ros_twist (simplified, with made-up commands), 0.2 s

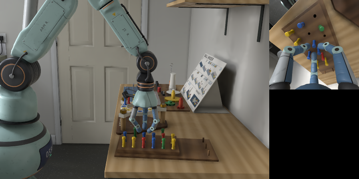R 414 -6 81, 0 0 -100, 91 42 0, 25, tips 0 -20 146, 18 10 147, -18 10 147. Base. Camera 350 -990 485, 2 97 -25, 100 -2 2

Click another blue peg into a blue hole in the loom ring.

twist: {linear: {x: -0.002, y: 0.001, z: -0.058}, angular: {x: 0.02, y: -0.01, z: 0.00}}
gripper: {position: 0.017}
thumb: {thumb_x: 0.000, thumb_y: 0.018, thumb_z: 0.000}
index: {index_x: -0.020, index_y: -0.011, index_z: 0.000}
middle: {middle_x: 0.019, middle_y: -0.013, middle_z: 0.000}
cmd_vel: {linear: {x: 0.000, y: 0.000}, angular: {z: 0.00}}
